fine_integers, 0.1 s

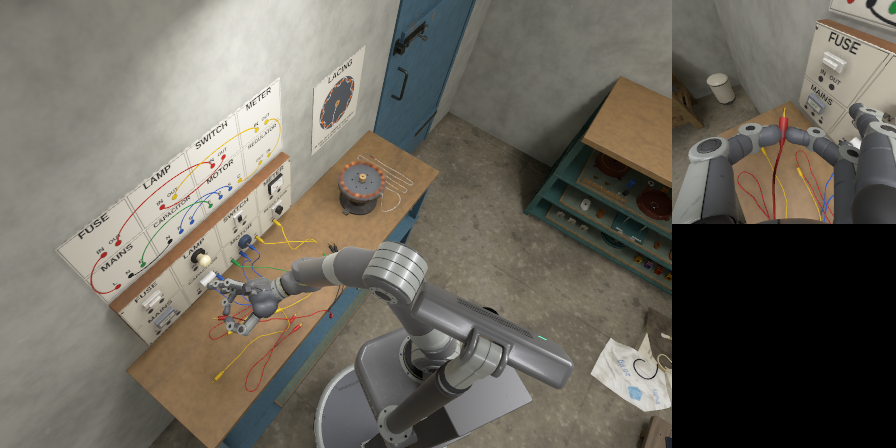R 376 479 1155, 7 87 -50, 100 -8 0, 4, tips 0 -16 160, 30 94 176, 0 12 161, -30 94 177. Base. Camera -119 443 2381, 47 -26 -85, -38 -92 7
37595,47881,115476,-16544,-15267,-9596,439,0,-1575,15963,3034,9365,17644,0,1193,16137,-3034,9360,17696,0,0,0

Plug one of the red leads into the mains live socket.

37550,47851,115418,-16549,-15269,-9589,0,0,-536,15297,3034,9366,17629,0,-133,15324,-3034,9348,17704,-3,0,-5
